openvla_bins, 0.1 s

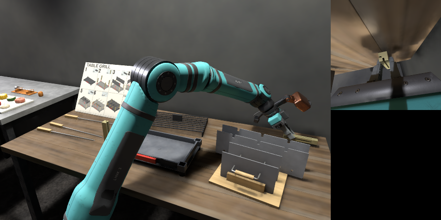R 548 109 1017, 64 77 -2, 46 -36 81, 19. Base. Camera 546, -2 -92 -39

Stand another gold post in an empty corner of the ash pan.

127 112 121 136 132 132 0 128 128 128
